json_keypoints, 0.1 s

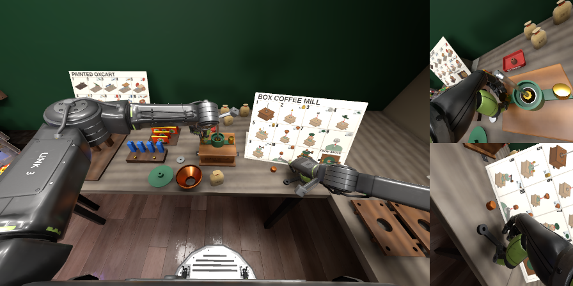R 416 -350 19, 11 -29 -95, 94 34 0, 16, tips 17 25 107, 17 69 108, 6 44 74, -10 40 66, -21 39 60. L 553 49 113, 0 1 -100, -93 -38 0, 16, tips 15 -31 124, 24 -63 125, 5 -61 124, -10 -40 62, -21 -40 56. Base. Head 0 47. Camera 102 -2 557, 69 0 -73, 0 -100 0
{"right": {"points": [403.5, -314.8, 132.5, 399.7, -356.2, 18.5, 433.3, -344.2, 18.6], "thumb": [16.6, 25.4, 106.6], "index": [17.2, 68.7, 107.6], "middle": [6.2, 43.5, 74.5], "ring": [-9.8, 40.3, 66.4], "little": [-21.4, 39.1, 60.0]}, "left": {"points": [552.5, 47.6, 232.5, 536.0, 42.2, 112.5, 569.0, 55.6, 112.6], "thumb": [15.1, -31.3, 123.9], "index": [23.8, -63.1, 124.9], "middle": [5.5, -60.6, 123.9], "ring": [-10.1, -39.6, 61.8], "little": [-20.9, -39.9, 55.6]}, "base": [0.0, 0.0, 0.000], "head": [0.004, 0.813]}

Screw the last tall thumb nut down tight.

{"right": {"points": [403.7, -314.6, 132.4, 400.0, -356.0, 18.5, 433.3, -344.1, 18.6], "index": [17.0, 68.5, 106.8], "middle": [6.1, 43.0, 74.2], "ring": [-9.9, 40.4, 66.6], "little": [-21.0, 38.9, 60.4]}, "left": {"points": [553.3, 48.6, 233.4, 543.6, 47.7, 113.4, 563.3, 52.3, 113.5], "thumb": [17.2, -51.7, 116.9], "index": [21.8, -52.3, 121.2], "middle": [5.3, -54.0, 121.2], "ring": [-10.1, -39.6, 58.8], "little": [-20.9, -39.6, 54.2]}, "base": [0.1, 0.0, 0.000]}
